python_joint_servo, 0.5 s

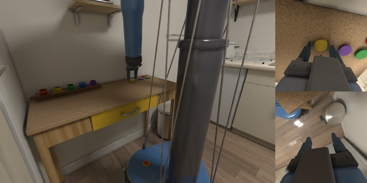R joints 22 -7 117 2 -104 -111, 382 -330 820, 10 0 -99, 99 -1 10, 70. L joints -15 13 88 -2 -97 32, 517 108 789, 7 2 -100, 29 -96 0, 63. Torso joints 672. Base. Camera -542 400 1078, 89 -29 -36, -31 -95 -2
right.servo_j([0.389, -0.129, 2.039, 0.041, -1.817, -1.941])
right.gripper.move(0.070)
left.servo_j([-0.263, 0.224, 1.529, -0.042, -1.687, 0.555])
left.gripper.move(0.063)
torso.move(0.672)
base.move(0.000, 0.000, 0.000)

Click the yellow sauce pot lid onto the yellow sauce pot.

left.servo_j([-0.263, 0.222, 1.489, -0.041, -1.649, 0.556])
left.gripper.move(0.060)
